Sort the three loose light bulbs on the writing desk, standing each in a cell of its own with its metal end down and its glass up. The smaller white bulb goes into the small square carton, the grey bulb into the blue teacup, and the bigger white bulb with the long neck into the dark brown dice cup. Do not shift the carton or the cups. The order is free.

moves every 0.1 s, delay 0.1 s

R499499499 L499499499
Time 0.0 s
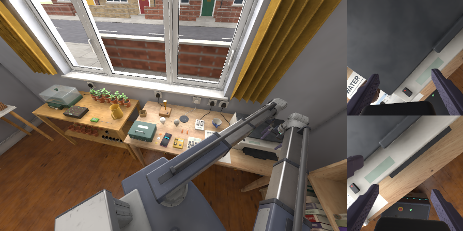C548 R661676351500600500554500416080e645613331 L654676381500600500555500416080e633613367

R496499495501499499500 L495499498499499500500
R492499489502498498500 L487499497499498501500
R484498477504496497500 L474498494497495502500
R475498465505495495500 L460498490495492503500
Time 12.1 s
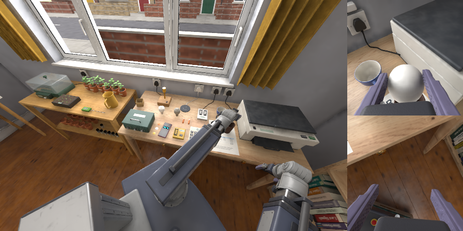C548 R630672302522595524574500433080e599612268 L610647393559555560572500430053e556612338

R500529499e500525500 L500527500e501525500
R500529499e500524500 L500527500e501524500
R500529500e501524501 L500527500e501524500
R500529500e500525500 L500526500e500525500
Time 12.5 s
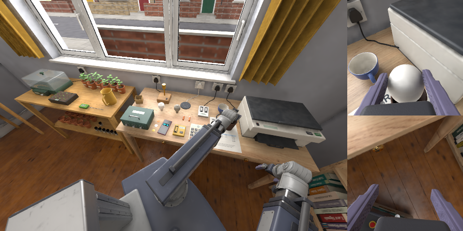C548 R629672302522595524574500433080e599612268 L610647393558555560572500430053e556612338

R500529500e500525500 L500526500e500525500
R500529500e500525500 L500526499e500525500
R500526500e499525498 L500523499e499525499
R500520500e498522497 L500517499e498522498
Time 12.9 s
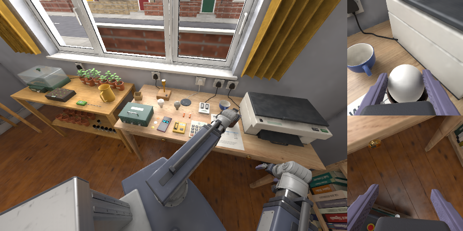C548 R630672302522594524574500433080e599612268 L610647393559554560572500430053e556612338

R500511500e498513497 L500509500e499513499
hold
hold
hold
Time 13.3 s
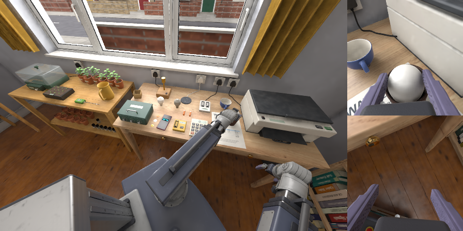C548 R630672302523594525574500433080e598613268 L610646393559553561572500430053e555613337

hold
L500499500500500500520
hold
hold
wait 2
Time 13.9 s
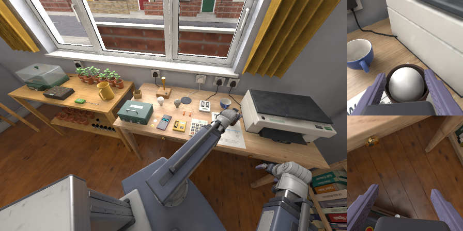C548 R630672302523594525574500433080e598613268 L610646393559553561572500430064e555613338

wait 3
R500499499
R500495499e500496499 L500495499e500496500
R500488500e500489499 L500487499e500489500
R500479500e500481499 L500479500e500481499
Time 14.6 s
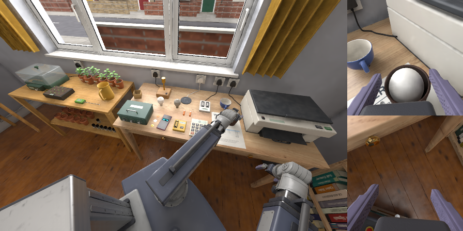C548 R629672302523594525574500433080e598613268 L610646393559553561572500430073e555613338

R500472500e498476498 L500472500e499476499
R500467500e496475496 L500467500e498475498
R500468500e497475497 L500468500e498475498
R500469499e498475498 L500470500e499475499
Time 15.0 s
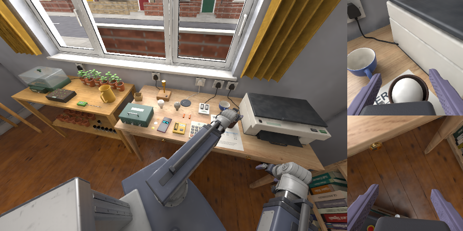C548 R630672302524594526574500433080e598613267 L610646393560552561572500430073e555613337

R500470500e500476499 L501472500e500476500
R500469500e499476499 L500471499e500476499
R500470500e500476499 L500472499e500476499
R500472500e501475500 L500474500e500475500
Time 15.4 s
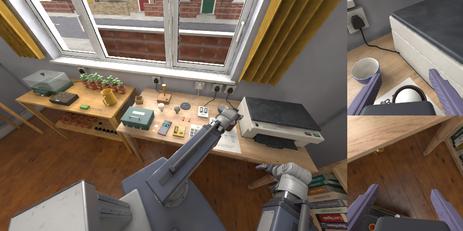C548 R629671302524593526574500433080e598613267 L610645393560552561572500430073e555613337

R500478500e503477502 L500480500e502477502
R500487500e502486502 L500488500e501486501
hold
hold
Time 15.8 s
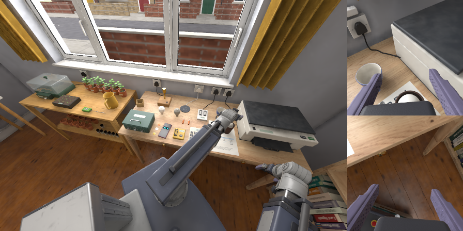C548 R629672302523594525574500433080e598613268 L610646393559553561572500430073e555613337

L493502505499498500507
L485504511498496501500
L470507521497493503500
L459510527496491504500
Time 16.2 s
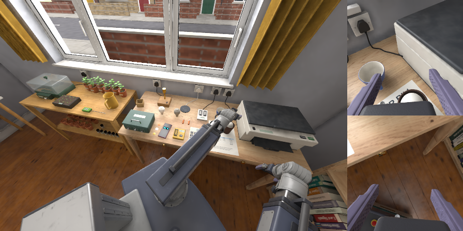C548 R629672302523594525574500433080e598613268 L607647395558554561573499432073e554613339

L450511530495490505500
L448511529495489504500
L447511527495489504500
L446511525494489504500
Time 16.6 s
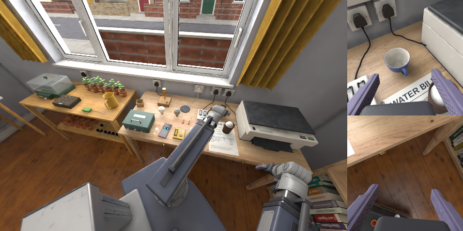C548 R629672302523594525574500433080e598613268 L590651406547561564581499442080e546613345

L445511523494489504500
L444511521494488504500
L443511518494488504500
L443511515494488504500
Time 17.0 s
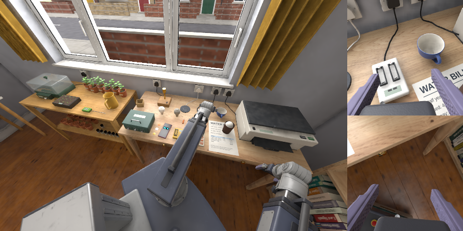C548 R629672302523594525574500433080e599613268 L568656415534568565589499454080e535613352

L442510512494488504500
L442510510493488503500
L442510510493488503500
L442510510493488503500
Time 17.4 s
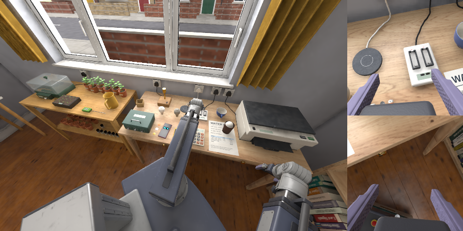C548 R629672302523594525574500433080e599613268 L545660420521575563595499469080e524613356

L442510511492488503500
L443510512492488502500
L442510513492488502500
L442510512492488502500
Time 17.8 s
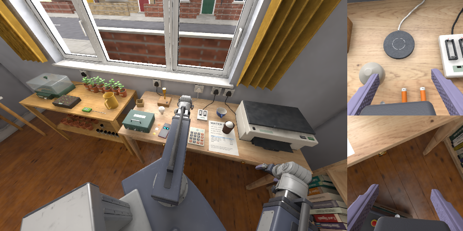C548 R629672302523594525574500433080e599613268 L523664423510582557599499484080e512613363

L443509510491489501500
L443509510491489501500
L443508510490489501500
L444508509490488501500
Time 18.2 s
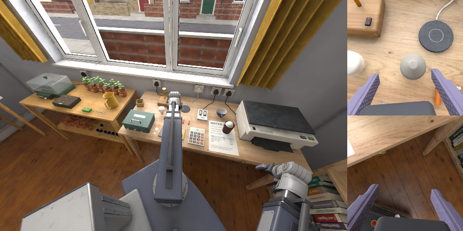C548 R629672302523594525574500433080e599613268 L500668427501588548600499499080e499613372

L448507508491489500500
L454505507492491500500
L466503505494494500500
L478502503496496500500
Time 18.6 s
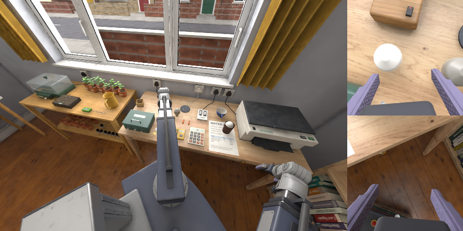C548 R630672302523594525574500433080e599613268 L479671431496593537599500513080e485613383

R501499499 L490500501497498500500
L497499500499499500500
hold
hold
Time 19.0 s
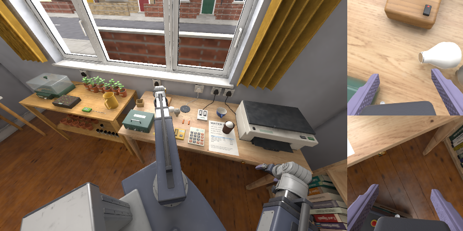C548 R630672302523594525574500433080e599613268 L473672431495594532599500517080e481613386

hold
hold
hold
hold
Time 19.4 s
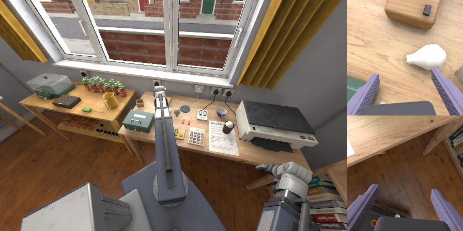C548 R630672302523594525574500433080e599613268 L473672431495594533599500517080e481613386

L501499500
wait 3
L502499500500503501500
L503499500499506503500
L505500501498511506500
L507500503498516508500
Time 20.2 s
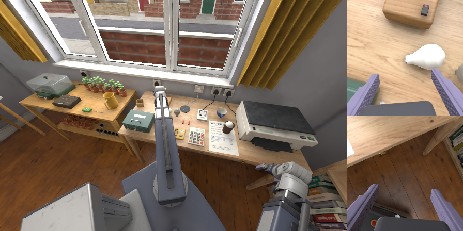C548 R630672302523594525574500433080e599613268 L474672432494594532599501513080e482613386

L508500503497518508500
L508500503497519508500
L507500503497519508500
L507499504497519509500
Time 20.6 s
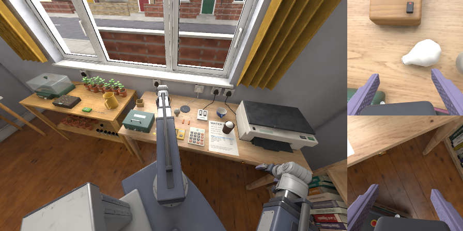C548 R630672302523594525574500433080e599613267 L477673433492595530599512490080e485613389

L508499504497519509500
L508499504497519508500
L507499504497519508500
L507499504496519508500
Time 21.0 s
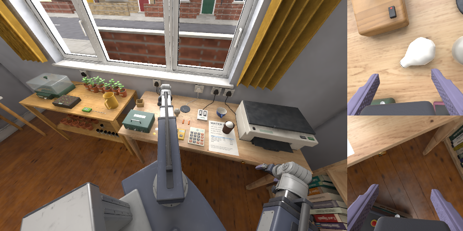C548 R630672302523594525574500433080e599613267 L479673435488595528591522465080e489613392

L507499504496518508500
L507499504496518508500
L507499504496519508500
L507499504496519508500
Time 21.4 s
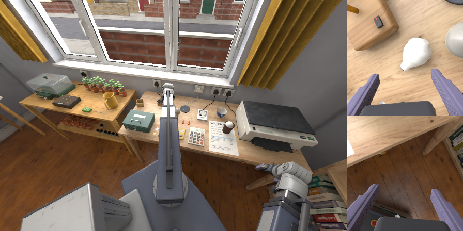C548 R630672302523594525574500433080e599613267 L482673436485595527577528442080e493613395

L507498504496519508500
L507498504496519508500
L507498505496518508500
L507498505496518508500
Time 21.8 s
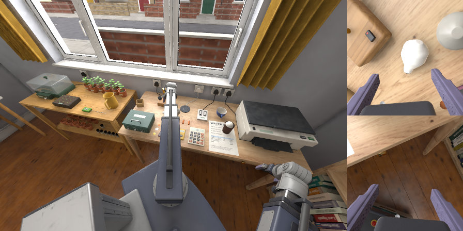C548 R630672302523594525574500433080e599613267 L484673438481595525555531423080e496613397

L506498505496517507500
L505498504496515506500
L504499503497511505500
L503499501498507503500
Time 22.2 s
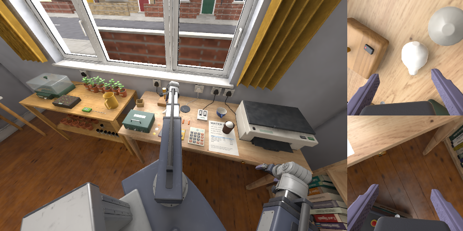C548 R630672302523594525574500433080e599613267 L487672440478595524533531411080e500613400

L502499500
L501499500500501501500
hold
hold
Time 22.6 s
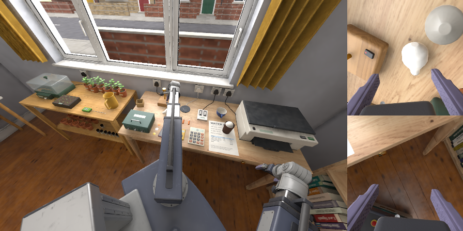C548 R630672302523594525574500433080e599613267 L487672441477594524527530408080e501613401

hold
R500502500 L500501499
R500508500e500509499 L500507499e499509499
R500516499e500517500 L500516499e499517500
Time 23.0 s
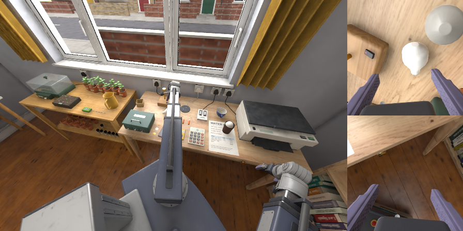C548 R630672302523594525574500433080e599613268 L487672441477594524526530408080e501613401

R501524499e501522500 L501524499e498522502
R501530499e503525502 L501530499e498525503
R501531500e503525503 L501531500500500500500e497525503
R500530500e501525501 L500529500e498525502
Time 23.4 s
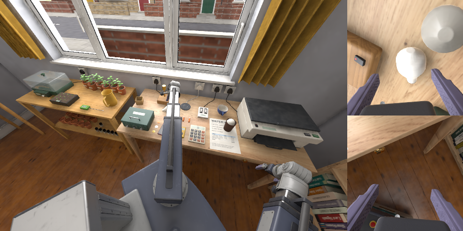C548 R630672302522594524574500433080e599612268 L487672441478595523527529408080e501612401

R500527499e499524499 L500527500e500524500
R500522499e497524497 L500521499e502524497
Re498515497 L501512499e502515497
Le501505498
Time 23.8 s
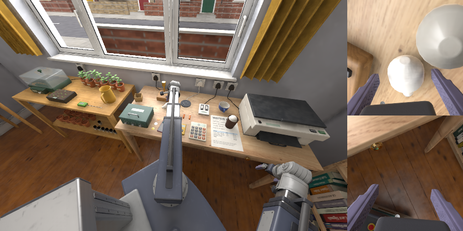C548 R630672302523594525574500433080e599612268 L487672441477594524527529408080e501612401

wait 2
L500499500
hold
L500499500500500500471
L501499500500501499500
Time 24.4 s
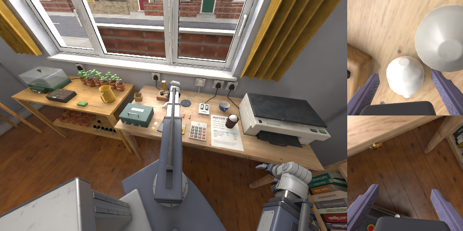C548 R630672302523594525574500433080e599613267 L487672441477594524526529408080e501613401

L502499500
hold
L501499499
hold
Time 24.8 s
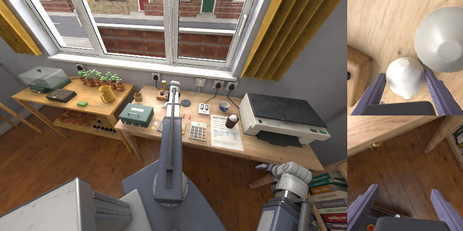C548 R630672302523594525574500433080e599613267 L488672441478595524526529408056e501613401

L500499499500500500492
hold
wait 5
R500498500 L500497499
R500492500e500493500 L500491499e500493499
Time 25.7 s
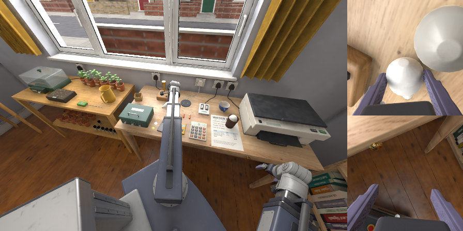C548 R630672302523594525574500433080e599613267 L488672441478595524526529408055e501613401

R501485499e500486499 L500484499e500486499
R501481499e500482499 L500480500e500482500
R500485499e500486499 L500484500e500486500
hold
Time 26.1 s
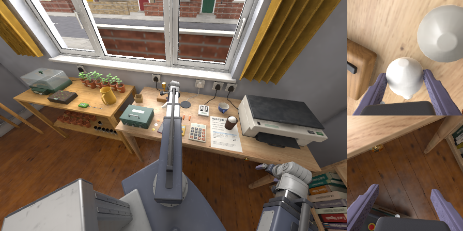C548 R630672302523594525574500433080e599614267 L487672441478595524526529408055e501614401

hold
R501500500
hold
hold
L497498501502497500500
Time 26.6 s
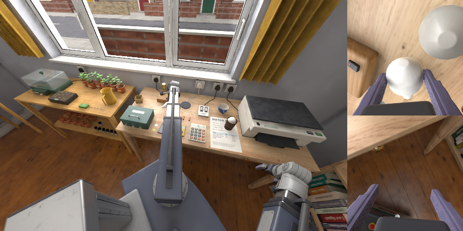C548 R630672302523594525574500433080e599613268 L487672441478595524526529408055e501613401

L493497503504494500500
L486495506506489500500
L481494509508485499500
L477493511510482499500
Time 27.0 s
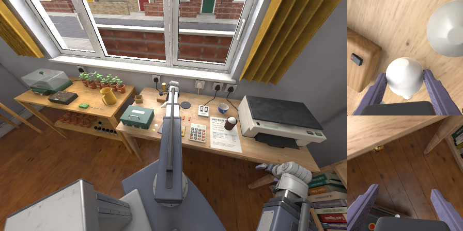C548 R630672302523594525574500433080e599613268 L485672442476594526533533411055e499613401

L476492511511482499500
L477492511511482499500
L477492510511483499500
L476491510511483498500
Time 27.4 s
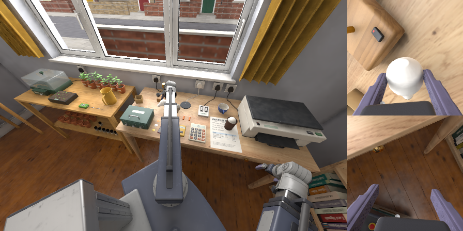C548 R630672302523594525574500433080e599613268 L476669446471590532553544427055e495613401

L476491510512483498500
L476490510512483498500
L476490510512483498500
L476490509512484497500
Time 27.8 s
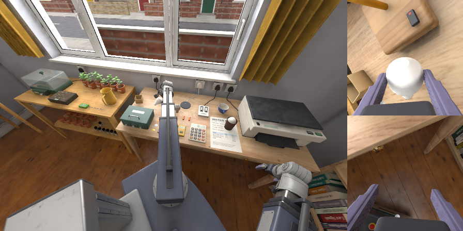C548 R630672302523594525574500433080e599613268 L466667450465585538569551449055e490613401

L476490509513484497500
L476489509513484497500
L476489509513484497500
L477489509513485496500
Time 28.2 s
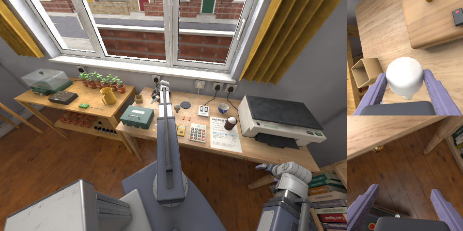C548 R630672302523594525574500433080e599613268 L456663454459580544580555474055e485613402

L476488508514485496500
L476488508514485496500
L476487508514485496500
L476487508514486496500
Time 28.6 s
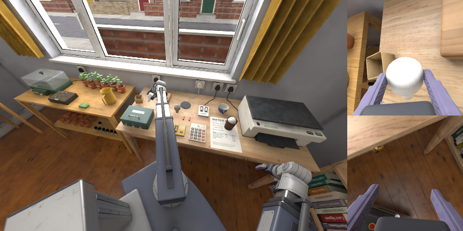C548 R630672302523594525574500433080e599613268 L447659458454574549585553501055e480613402

L476487508515486495500
L477487508515487495500
L477486507515487495500
L477486507516487495500
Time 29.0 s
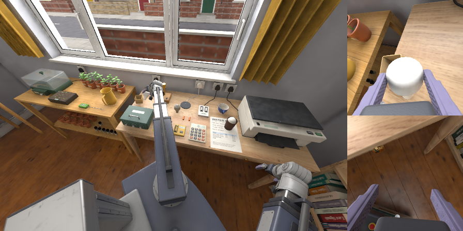C548 R630672302523594525574500433080e599613268 L437655461448567553585544527055e475613403

L477486507516488494500
L477486507516488494500
L477485506516488494500
L478485507516489494500
